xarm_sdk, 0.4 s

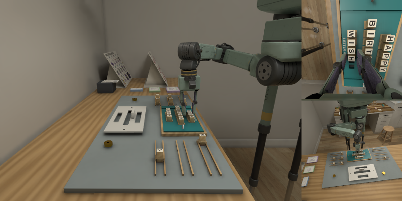R 507 -135 59, -4 1 -100, 98 -21 -4, 28. Base. Camera 811 582 340, -18 -94 -30, -98 19 -2
arm.set_servo_cartesian([506.8, -135.2, 58.8, -177.5, -0.2, 77.7])
arm.set_gripper_position(202)
base.move(0.0, 0.0, 0.0)

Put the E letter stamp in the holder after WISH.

arm.set_servo_cartesian([506.2, -138.1, 67.7, -177.5, -0.2, 77.7])
base.move(-0.2, 0.1, 0.0)
